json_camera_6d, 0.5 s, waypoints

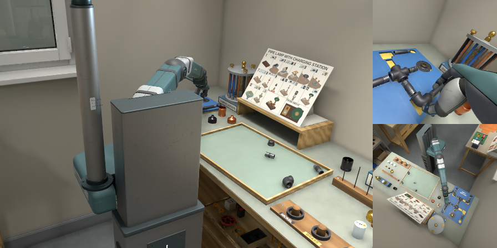R 70 -135 1905, -23 79 57, 62 -34 71, 25, tips 15 19 125, 15 75 125, 7 43 74. Base. Camera 743, 3 -91 -41
{"arm": {"position": [0.070, -0.135, 1.905], "rotation": [-0.749, -0.519, 0.411, 0.621, -0.336, 0.708], "gripper": 0.025, "thumb": [0.015, 0.019, 0.125], "index": [0.015, 0.075, 0.125], "middle": [0.007, 0.043, 0.074]}, "base": [0.000, 0.000, 0.000]}

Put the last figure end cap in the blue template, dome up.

{"arm": {"position": [0.198, -0.075, 1.766], "rotation": [-0.836, -0.274, 0.476, 0.549, -0.398, 0.735], "gripper": 0.025, "thumb": [0.015, 0.019, 0.125], "index": [0.015, 0.074, 0.125], "middle": [0.007, 0.043, 0.074]}, "base": [0.000, 0.000, 0.000]}
